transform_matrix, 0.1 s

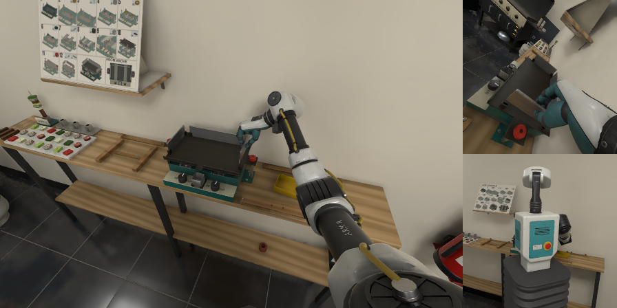R 600 -386 172, 12 12 -98, 71 68 17, 0, tips 14 40 123, 23 53 125, 7 53 125, -10 43 56, -22 41 51. Base. Head -28 40. Camera 75 -45 662, 67 -36 -65, -47 -88 0
matrix: -0.692 0.711 0.124 0.600 0.722 0.682 0.121 -0.386 0.002 0.173 -0.985 0.172; gripper: 0.000; thumb: 0.014 0.040 0.123; index: 0.023 0.053 0.125; middle: 0.007 0.053 0.125; ring: -0.010 0.043 0.056; little: -0.022 0.041 0.051
base: 0.000 0.000 0.000
head: -0.487 0.697

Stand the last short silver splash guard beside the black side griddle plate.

matrix: -0.698 0.700 0.151 0.600 0.713 0.699 0.049 -0.387 -0.071 0.142 -0.987 0.171; thumb: 0.016 0.053 0.118; index: 0.022 0.047 0.123; middle: 0.005 0.045 0.120; ring: -0.010 0.042 0.056; little: -0.021 0.040 0.052
